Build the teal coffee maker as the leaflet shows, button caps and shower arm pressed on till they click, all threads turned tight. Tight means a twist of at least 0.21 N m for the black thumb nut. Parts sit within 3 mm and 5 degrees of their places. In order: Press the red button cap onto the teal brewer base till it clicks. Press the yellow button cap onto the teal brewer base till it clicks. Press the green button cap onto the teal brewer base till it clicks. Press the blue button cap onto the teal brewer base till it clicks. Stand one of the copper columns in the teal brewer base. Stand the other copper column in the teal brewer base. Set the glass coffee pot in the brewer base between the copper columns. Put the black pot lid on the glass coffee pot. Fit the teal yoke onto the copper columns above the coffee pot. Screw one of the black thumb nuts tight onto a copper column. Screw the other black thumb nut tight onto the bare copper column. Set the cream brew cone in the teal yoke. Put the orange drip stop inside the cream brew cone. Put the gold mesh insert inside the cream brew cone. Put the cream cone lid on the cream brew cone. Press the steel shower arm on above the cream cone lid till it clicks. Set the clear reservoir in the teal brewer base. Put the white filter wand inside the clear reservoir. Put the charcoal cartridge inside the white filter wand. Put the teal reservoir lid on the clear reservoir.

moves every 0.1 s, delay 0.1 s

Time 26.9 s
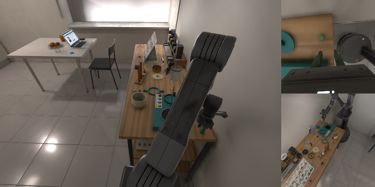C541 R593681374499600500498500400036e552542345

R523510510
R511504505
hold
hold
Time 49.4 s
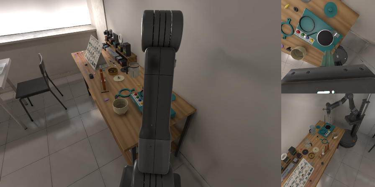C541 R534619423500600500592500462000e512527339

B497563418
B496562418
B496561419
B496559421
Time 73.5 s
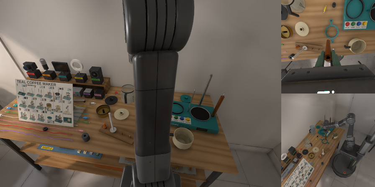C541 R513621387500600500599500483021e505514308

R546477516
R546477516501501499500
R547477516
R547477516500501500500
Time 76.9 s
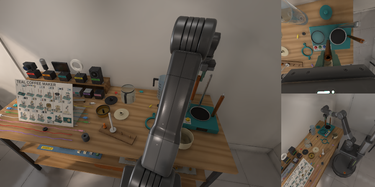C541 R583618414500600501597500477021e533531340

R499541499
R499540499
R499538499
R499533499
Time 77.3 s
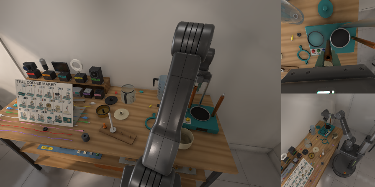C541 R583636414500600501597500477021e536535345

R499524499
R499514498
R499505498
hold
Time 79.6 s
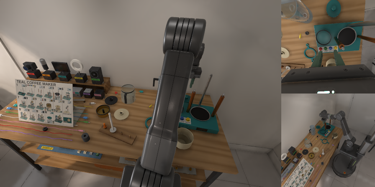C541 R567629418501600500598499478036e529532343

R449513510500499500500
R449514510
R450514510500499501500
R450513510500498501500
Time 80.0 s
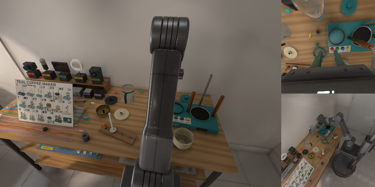C541 R545635422501600500598499480036e519531345

R450513510
R450513510
R450514510500499500500
R450514510
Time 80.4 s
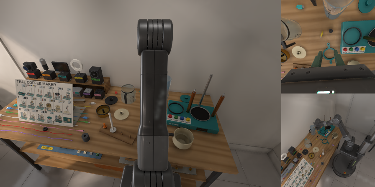C541 R523642427501600500598499481036e509534349

R450513510501499501500
R450513510
R450513510500499501500
R450513510500498500500
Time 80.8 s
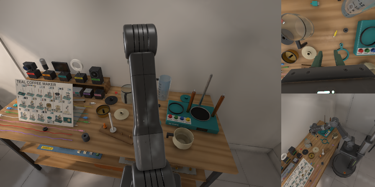C541 R500648431500600500598500483036e498538353

R451513510
R451513510500499501500
R454513509500499501500
R464510507
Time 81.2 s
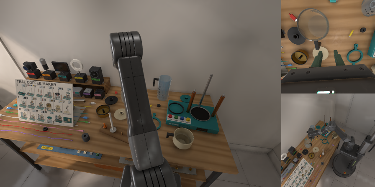C541 R478654436500600499599500485036e487545358

R475506505
R487502502
hold
hold
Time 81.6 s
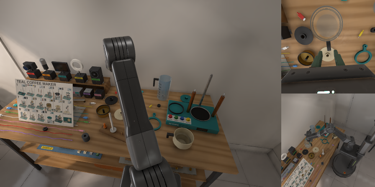C541 R468657438500600500599500485036e480549360

hold
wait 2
R502499498
R503499498
hold
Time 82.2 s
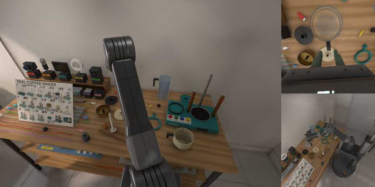C541 R469657437500600500599500485036e480549360

hold
hold
R502515500500499500500
R502531500500498500500
R502537500
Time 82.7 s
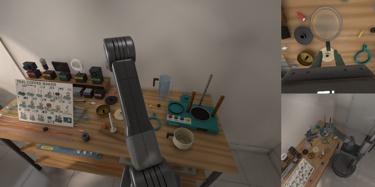C541 R469659438500600500599500486036e480550361

R501533499501500500500
R501529499
R500523499
R501513499
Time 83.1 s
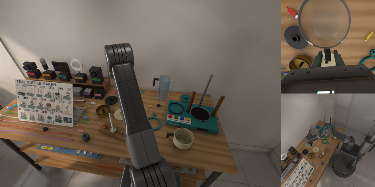C541 R469675438500600500599500487036e478558366

hold
R501499498
R500499499500500500464
hold
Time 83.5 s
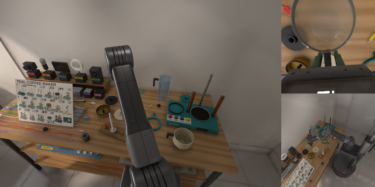C541 R469679438500600500599500487036e478560367

R501499499
hold
hold
hold
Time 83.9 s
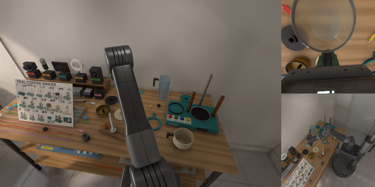C541 R469679438500600500599500487016e478560367

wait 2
R501495499
R503490498
R513479495
R525471489
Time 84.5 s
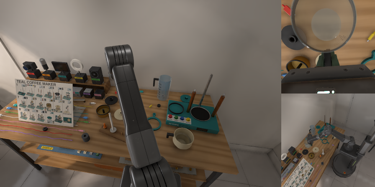C541 R470676437500600499599499487016e479559366

R535467485501501500500
R540467483
R542468482501501500500
R542469482
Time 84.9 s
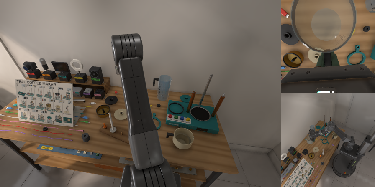C541 R486663431500600499599500485016e487547360

R542469482
R543469482500501500500
R543468482
R542468482501501499500
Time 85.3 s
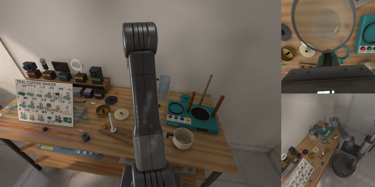C541 R505650424499600499599501484016e498536351

R542469481
R542469482
R542469482500501500500
R542469482
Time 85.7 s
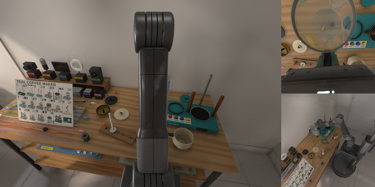C541 R523636416500600499599500483016e507528341

R542469482501501499500
R541469482
R541469482501501500500
R542470482
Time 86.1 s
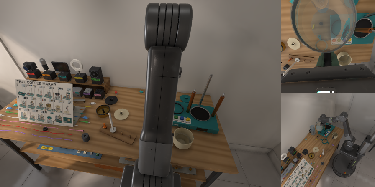C541 R542623409500600499598500482016e515523331

R544474481
R545477481501501499500
R547482480
R548486479500501499500
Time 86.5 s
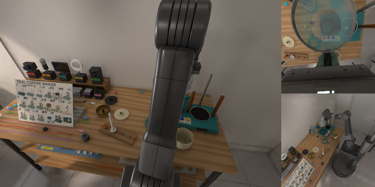C541 R565612400500600500598500480016e523520324

R548491479500502499500
R548495479
R548497479
R546498480501501500500
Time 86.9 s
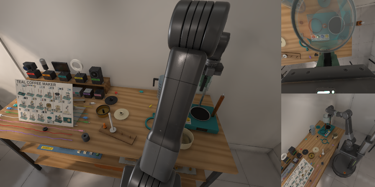C541 R584609392500600499598500479016e529521323

R537499484
R526498488
R512498493
hold
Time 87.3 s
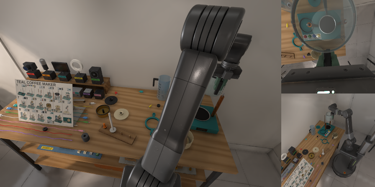C541 R599610386499600499598501478016e536523324

hold
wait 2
R498498500
R497498500
R497498500502500499500
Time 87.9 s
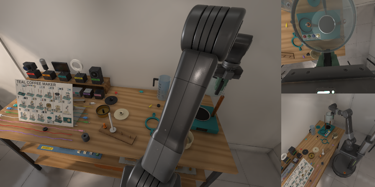C541 R599610386500600499598500478016e537523324

R498498499
hold
hold
R500511504
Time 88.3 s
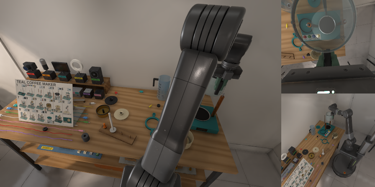C541 R599609386500600500598500478016e536522323

R501526508500501500500
R501536508
R501541506
R499544502
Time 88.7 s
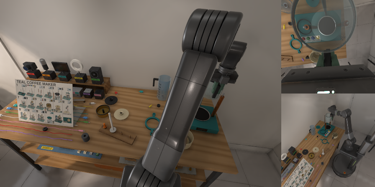C541 R599623389500600499597500477016e540527330

R498547499
R499548499
R499548499
R499546499
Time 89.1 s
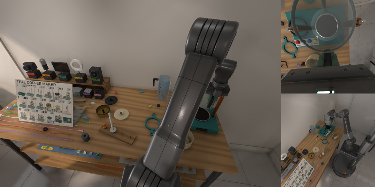C541 R599642390500600500597500477016e544532336

R498543499
R498533499
R499522499
R499514499
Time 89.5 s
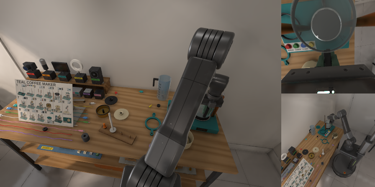C541 R599661389500600499597500477016e549539343

R499510499
R499504500
hold
hold
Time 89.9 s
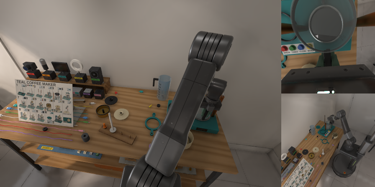C541 R599666389500600500597500477016e550542346

R499500499500500500510
hold
hold
hold
hold
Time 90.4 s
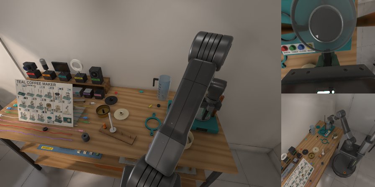C541 R599666389500600500597500477026e551542346

hold
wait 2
R499486499
R499473499
R499465499
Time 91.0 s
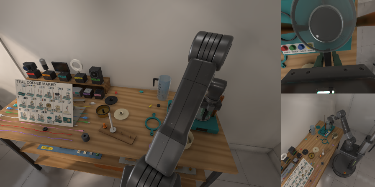C541 R599664389500600500597500477026e550541345

R496465501500500500520
R483471506
R468480512500499500500
R457490516
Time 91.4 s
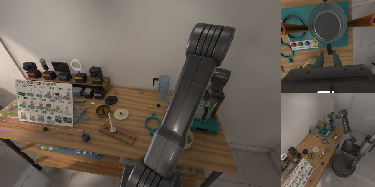C541 R596650391500600500597500477026e544534339

R452498518
R451504519500499501500
R451508519
R451510519500499500500
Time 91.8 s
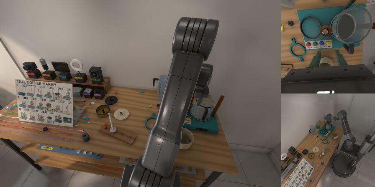C541 R577649399500600500598500479046e534531341

R451510519
R451511519500499500500
R451511518
R451511518501499501500
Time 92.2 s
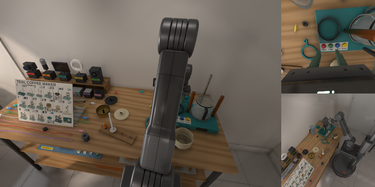C541 R555654407500600499598500480046e524533346

R452511519501499501500
R452510519500499500500
R452510519500499500500
R452510519
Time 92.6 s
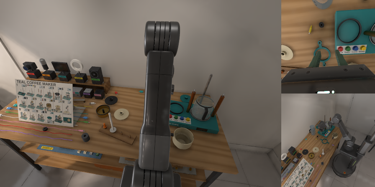C541 R533659415500600499598500481046e513536352

R452510518
R452511519501499501500
R452511519
R452510519500499500500
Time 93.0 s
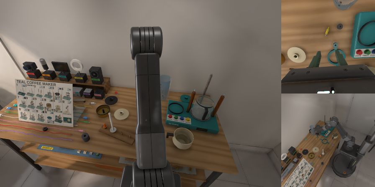C541 R512664424500600500598500482046e502541357

R452510518500499500500
R452511518
R453511519500499501500
R453510519
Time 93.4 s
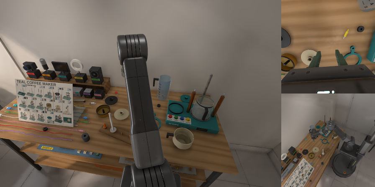C541 R490669432500600500599500483046e490549362

R453510519501499500500
R452510518501499500500
R453511518
R453511519500499501500
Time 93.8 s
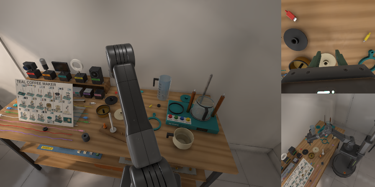C541 R468674440501600500599499485046e478559367

R453510519
R453510518501499501500
R456509517
R465507514501499500500
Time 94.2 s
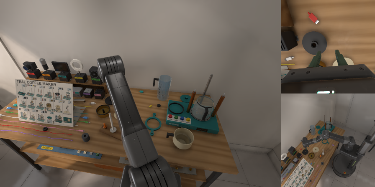C541 R447679449500600499599500486046e467574371

R476505509
R488502504
hold
hold
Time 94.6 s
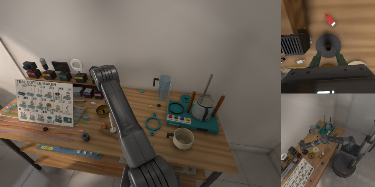C541 R435682453500600500599500487046e461585372

hold
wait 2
R502499499
R503499499
hold
